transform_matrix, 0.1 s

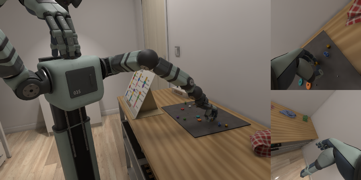R 517 -221 467, 0 0 -100, 100 0 0, 81, tips 13 -10 103, 18 89 104, 3 90 105, -11 90 102. L 534 477 22, 7 -3 -100, -26 -96 1, 3, tips 15 -27 90, 16 -49 91, 5 -37 55, -8 -34 49. Base. Camera 886 -377 482, -70 65 -28, 70 71 -9
right matrix: 0.001 1.000 -0.002 0.517 1.000 -0.001 0.000 -0.221 0.000 -0.002 -1.000 0.467; gripper: 0.081; thumb: 0.013 -0.010 0.103; index: 0.018 0.089 0.104; middle: 0.003 0.090 0.105; ring: -0.011 0.090 0.102
left matrix: 0.963 -0.263 0.066 0.534 -0.262 -0.965 -0.029 0.477 0.071 0.011 -0.997 0.022; gripper: 0.003; thumb: 0.015 -0.027 0.090; index: 0.016 -0.049 0.091; middle: 0.005 -0.037 0.055; ring: -0.008 -0.034 0.049
base: 0.000 0.000 0.000

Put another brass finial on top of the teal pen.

right matrix: 0.001 1.000 -0.001 0.517 1.000 -0.001 0.000 -0.222 0.000 -0.001 -1.000 0.467
left matrix: 0.963 -0.263 0.066 0.519 -0.261 -0.965 -0.029 0.489 0.071 0.011 -0.997 0.049; gripper: 0.000; thumb: 0.015 -0.031 0.088; index: 0.016 -0.045 0.090; middle: 0.005 -0.038 0.054; ring: -0.008 -0.035 0.048
